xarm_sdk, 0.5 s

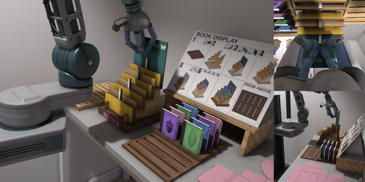R 529 116 307, 39 6 -92, 54 79 28, 19, tips 0 -18 156, 20 0 157, 0 20 157, -20 0 157. Base. Camera 2 -690 492, 50 79 -36, 86 -51 8
arm.set_servo_cartesian([528.9, 115.9, 307.0, 162.9, 16.2, 140.5])
arm.set_gripper_position(102)
arm.move_thumb(0.0, -18.5, 156.2)
arm.move_index(20.0, 0.0, 157.1)
arm.move_middle(0.0, 19.8, 156.9)
arm.move_ring(-19.6, 0.0, 156.9)
base.move(0.0, 0.0, 0.0)

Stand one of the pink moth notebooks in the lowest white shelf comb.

arm.set_servo_cartesian([515.7, 18.7, 304.3, 168.4, 11.2, 142.3])
arm.set_gripper_position(126)
arm.move_thumb(0.0, -21.1, 157.0)
arm.move_index(21.8, 0.0, 157.0)
arm.move_middle(0.0, 21.6, 156.9)
arm.move_ring(-21.3, 0.0, 156.9)
